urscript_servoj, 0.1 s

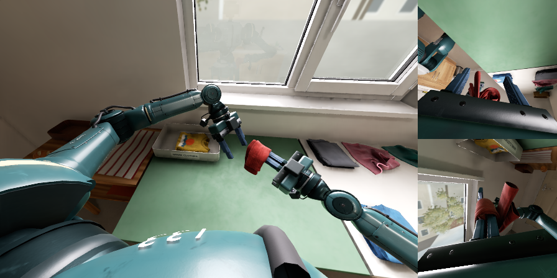R joints 40 50 -66 118 104 0 110, 448 -12 296, 46 89 -1, -83 43 -36, 4. L joints 71 37 -69 89 107 -80 116, 470 70 263, -20 -58 -79, 93 -36 3, 75. Torso joints 471. Base. Head 22 42. Camera 107 32 625, 69 28 -67, 38 -93 0
servoj([0.7061, 0.8673, -1.1515, 2.0670, 1.8184, -0.0082, 1.9283]) # right
rq_move(246) # right
servoj([1.2342, 0.6389, -1.1994, 1.5488, 1.8710, -1.3929, 2.0229]) # left
rq_move(80) # left
set_torso([0.471])
set_base([0.000, 0.000, 0.0000])
set_head([0.3856, 0.7320])

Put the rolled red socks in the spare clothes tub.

servoj([0.7108, 0.8681, -1.1565, 2.0667, 1.8592, -0.0063, 1.9700]) # right
rq_move(254) # right
servoj([1.3084, 0.5975, -1.2505, 1.5664, 1.7838, -1.4457, 2.0980]) # left
rq_move(68) # left
set_head([0.3836, 0.7322])
